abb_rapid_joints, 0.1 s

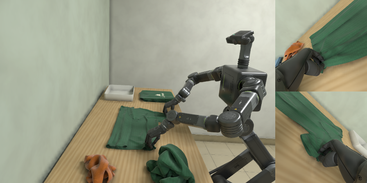R joints 55 57 -84 123 22 -69 78, 417 -204 24, 3 0 -100, 100 0 3, 0, tips 16 50 120, 25 58 126, 4 56 125, -13 52 122, -28 54 110. L joints 62 49 -80 93 38 -54 58, 554 253 22, 3 0 -100, -100 -1 -3, 0, tips 18 -48 121, 25 -61 125, 5 -58 125, -13 -54 122, -28 -55 109. Torso joints 310. Base. Camera 624 1339 678, 3 -96 -29, -100 -5 5
T_ROB_R: MoveAbsJ [55.3,56.9,-83.8,122.9,21.8,-68.6,78.0], vmax, fine, tool0;
T_ROB_R: g_MoveTo 0.0;
T_ROB_R: Set_thumb [16.0,49.7,120.0];
T_ROB_R: Set_index [24.6,58.2,125.8];
T_ROB_R: Set_middle [3.6,55.8,124.7];
T_ROB_R: Set_ring [-13.0,51.8,121.9];
T_ROB_R: Set_little [-28.0,53.8,109.5];
T_ROB_L: MoveAbsJ [62.0,49.5,-79.7,93.4,37.5,-54.0,58.2], vmax, fine, tool0;
T_ROB_L: g_MoveTo 0.0;
T_ROB_L: Set_thumb [18.1,-47.5,120.5];
T_ROB_L: Set_index [24.8,-60.9,125.3];
T_ROB_L: Set_middle [4.7,-57.9,124.7];
T_ROB_L: Set_ring [-12.7,-53.8,121.8];
T_ROB_L: Set_little [-27.9,-55.5,109.1];
Set_torso [310.2];
Set_base [0.0,0.0,0.0];

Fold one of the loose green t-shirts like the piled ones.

T_ROB_R: MoveAbsJ [54.3,57.8,-83.9,125.1,20.6,-69.5,79.0], vmax, fine, tool0;
T_ROB_R: Set_thumb [20.0,74.7,105.0];
T_ROB_R: Set_index [19.7,36.1,115.8];
T_ROB_R: Set_middle [4.5,46.8,119.9];
T_ROB_R: Set_ring [-12.0,50.8,121.9];
T_ROB_R: Set_little [-28.0,52.8,109.5];
T_ROB_L: MoveAbsJ [60.8,51.6,-79.4,97.5,36.1,-55.1,60.0], vmax, fine, tool0;
T_ROB_L: Set_thumb [20.1,-72.3,105.9];
T_ROB_L: Set_index [20.0,-40.0,116.5];
T_ROB_L: Set_middle [4.9,-48.8,120.5];
T_ROB_L: Set_ring [-12.7,-53.7,121.8];
T_ROB_L: Set_little [-27.8,-55.4,109.1];
